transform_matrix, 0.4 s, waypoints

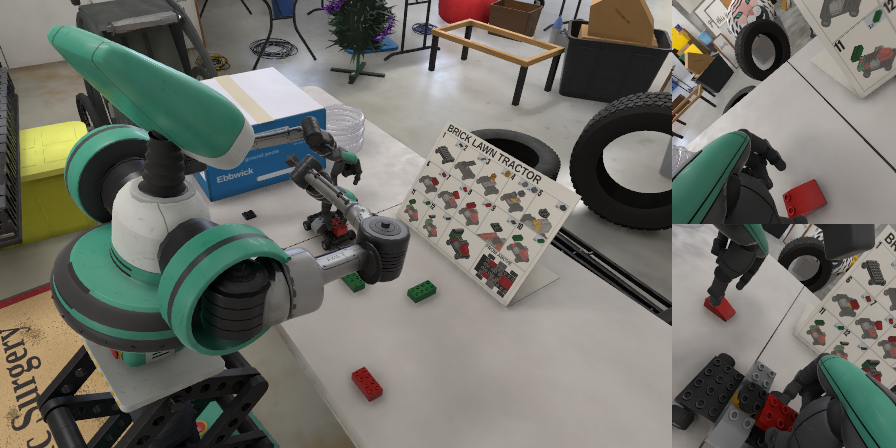R 553 89 805, -2 0 -100, 99 -12 -2, 15, tips 15 24 124, 15 64 125, 6 45 63, -10 42 56, -22 42 51. L 702 229 790, 0 -1 -100, -99 14 0, 35, tips 15 -12 125, 15 -81 125, 6 -43 75, -9 -40 66, -22 -39 60. Base. Camera -144 -707 1629, 52 60 -62, 76 -65 1
right matrix: 0.124 0.992 -0.024 0.553 0.992 -0.124 -0.004 0.089 -0.007 -0.024 -1.000 0.805; gripper: 0.015; thumb: 0.015 0.024 0.124; index: 0.015 0.064 0.125; middle: 0.006 0.045 0.063; ring: -0.010 0.042 0.056; little: -0.022 0.042 0.051
left matrix: -0.138 -0.990 -0.003 0.702 -0.990 0.138 -0.006 0.229 0.006 0.002 -1.000 0.790; gripper: 0.035; thumb: 0.015 -0.012 0.125; index: 0.015 -0.081 0.125; middle: 0.006 -0.043 0.075; ring: -0.009 -0.040 0.066; little: -0.022 -0.039 0.060
base: 0.000 0.000 0.000

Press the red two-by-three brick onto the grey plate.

right matrix: 0.124 0.992 -0.024 0.552 0.992 -0.124 -0.003 0.090 -0.006 -0.024 -1.000 0.799; gripper: 0.001; thumb: 0.018 0.056 0.113; index: 0.020 0.035 0.112; little: -0.021 0.041 0.051
left thumb: 0.015 -0.013 0.124; index: 0.015 -0.082 0.125; middle: 0.006 -0.043 0.074
